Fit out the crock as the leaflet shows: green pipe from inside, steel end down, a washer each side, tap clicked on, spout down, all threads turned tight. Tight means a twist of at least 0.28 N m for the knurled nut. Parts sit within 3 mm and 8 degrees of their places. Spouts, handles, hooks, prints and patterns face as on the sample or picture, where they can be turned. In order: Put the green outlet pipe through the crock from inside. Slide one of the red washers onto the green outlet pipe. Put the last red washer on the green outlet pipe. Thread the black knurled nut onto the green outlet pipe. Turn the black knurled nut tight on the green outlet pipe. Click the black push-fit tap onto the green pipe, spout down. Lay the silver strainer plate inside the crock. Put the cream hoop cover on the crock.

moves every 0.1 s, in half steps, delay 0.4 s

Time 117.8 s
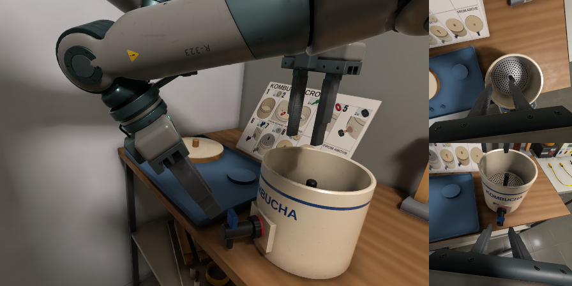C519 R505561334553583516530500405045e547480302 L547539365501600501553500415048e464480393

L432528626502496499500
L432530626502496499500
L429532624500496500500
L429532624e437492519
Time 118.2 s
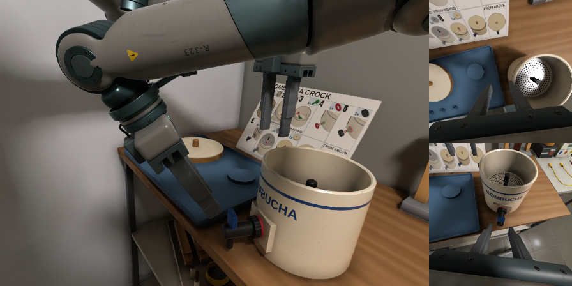C519 R505561334553583516530500405045e547480302 L538543383502600501555500416048e454479398

L427532623500496500500e442490517
L427532623
L426534621502496499500
L424536621
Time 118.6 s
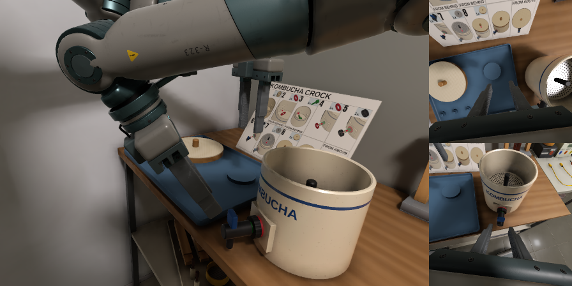C519 R505561334553583516530500405045e547480302 L528548402502600501557500418048e441479402

L423538617502496501500
L421538618
L420540614501496502500
L419540610
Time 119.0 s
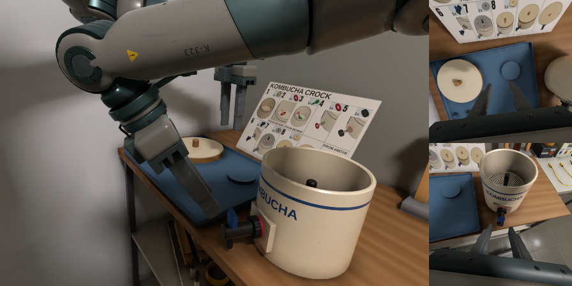C519 R505561334553583516530500405045e548480302 L517553422502600500558499419048e432478404

L424540597501498502500
L433538582501498502500e510502497
L444532562
L458522544501498502500
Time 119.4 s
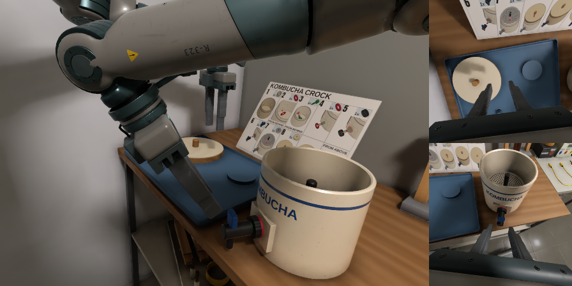C519 R505561334553583516530500405045e548480302 L505560441501600500559500420048e427478405

L474512526
hold
L494500502
hold
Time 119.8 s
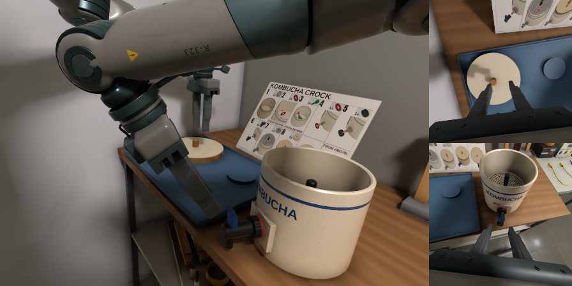C519 R505561334553583516530500405045e548480302 L494566455501600499560499420048e427479405

hold
hold
hold
hold
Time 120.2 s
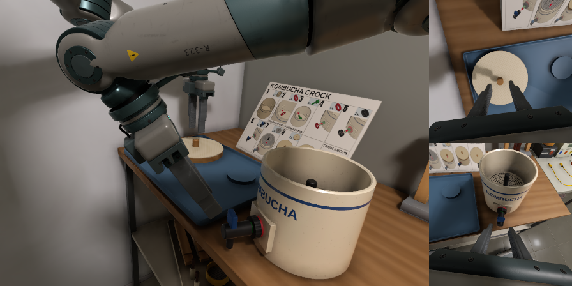C519 R505561334553583516530500405045e548480302 L491568458500600500561500421048e427479405

hold
L501496496
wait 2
L499514496
L499534496
L499556496
L499566496
L499562496
L497550497
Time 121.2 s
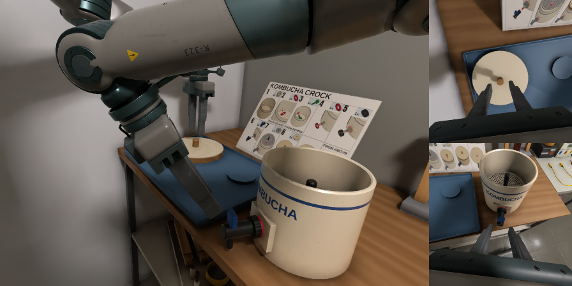C519 R505561334553583516530500405045e548480302 L491570458500600500561500421048e428480404

L499532496
L499518498
hold
hold
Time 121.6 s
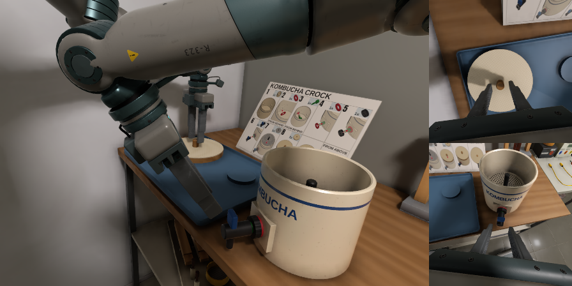C519 R505561334553583516530500405045e548480302 L491580458500600499561500421048e433485402

hold
L499498496
L499498496502500499460
L499496496502500499460
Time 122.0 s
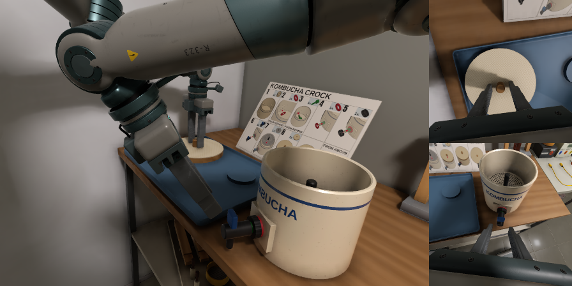C519 R505561334553583516530500405045e548480302 L491583458500600500561500421048e435486401

L499496496500500500460
L499496496500500500477
hold
hold
hold
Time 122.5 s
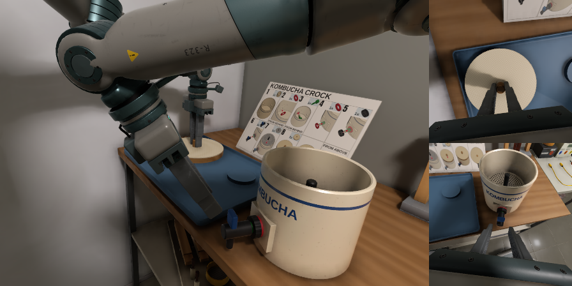C519 R505561334553583516530500405045e548480302 L491583459500600500561500421022e434486401

hold
L498472494
L500444494
L505408486
L510384475e457450526
L523378446e455450524
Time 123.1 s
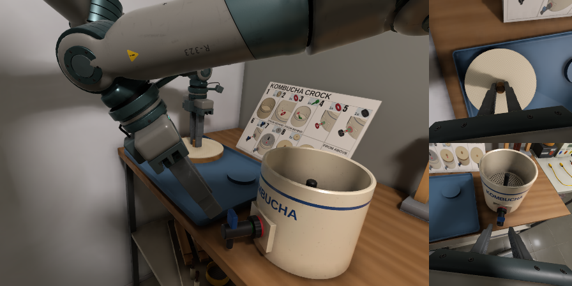C519 R505561334553583516530500405045e548480302 L491583459500600500561500421022e434486401

L534386419e462456520
L547400395e474468513
L554410384e490476509
L559420377e503482505
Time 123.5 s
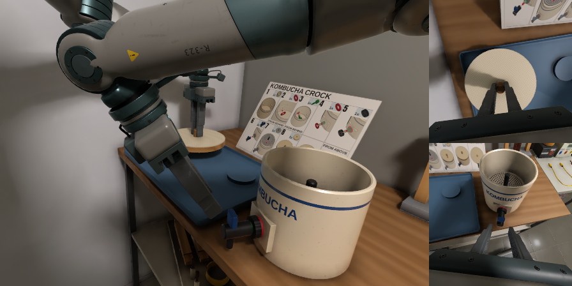C519 R505561334553583516530500405045e548480302 L492570457500600501561501421022e428482403

L562426374
L563432372
L567438369
L569442368
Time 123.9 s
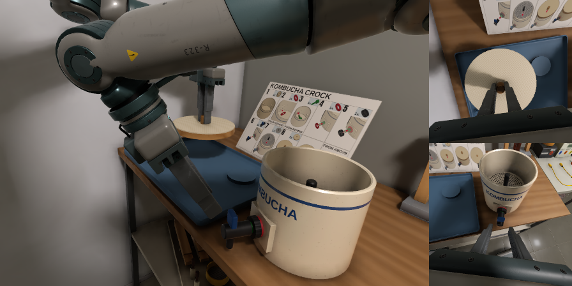C519 R505561334553583516530500405045e548480302 L499555442500600501561501421022e422475406

L570446366
L570452366
L570456366e573502487
L572460365e585498484
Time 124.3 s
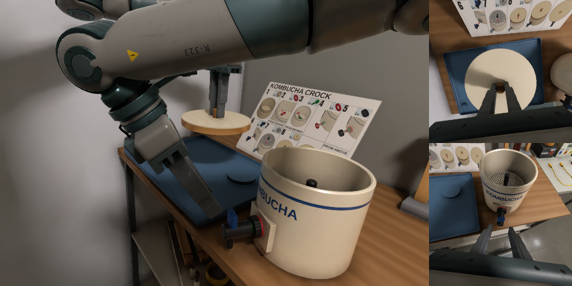C519 R505561334553583516530500405045e548480302 L510544421500600501561500421022e426474407

L572464365
L574468365
L576472364
L576476364
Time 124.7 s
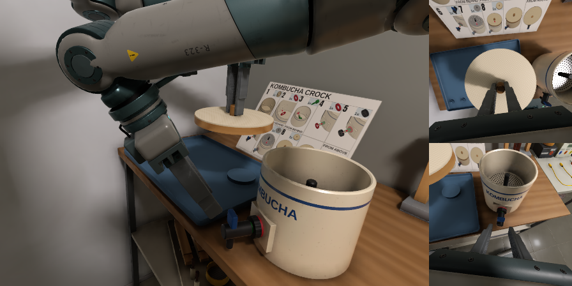C519 R505561334553583516530500405045e548480302 L520538403500600500561500421022e433474405

L578480366
L578484366
L579490368
L577498374
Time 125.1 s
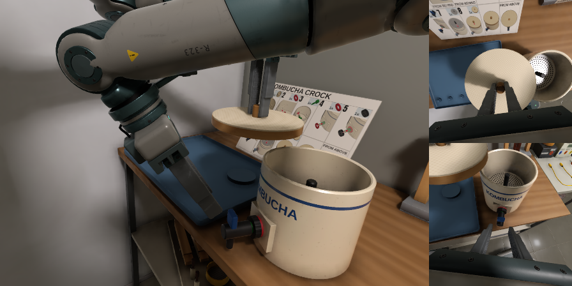C519 R505561334553583516530500405045e547480302 L533533380500600500561500421022e451475400

L569508387e591508439
L554522413
L535532443
L519534468
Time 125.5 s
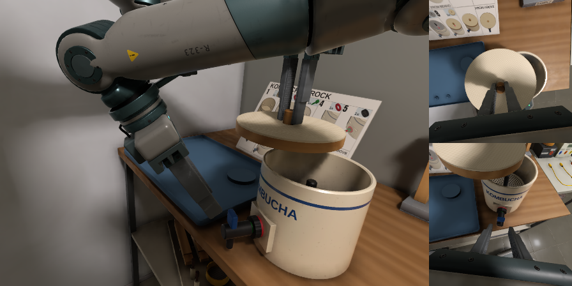C519 R505561334553583516530500405045e547480302 L545531360500600500561500421022e468477392

L507528486
hold
hold
hold
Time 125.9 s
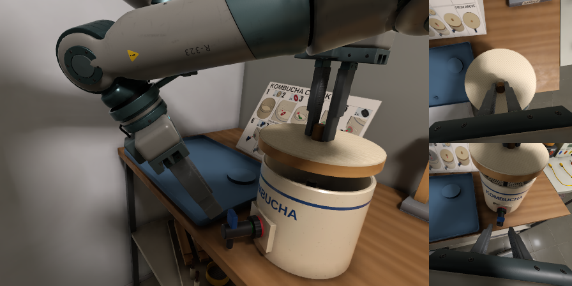C519 R506561334553583516530500405045e547480302 L553536349500600500561500421022e477479385

hold
hold
hold
hold
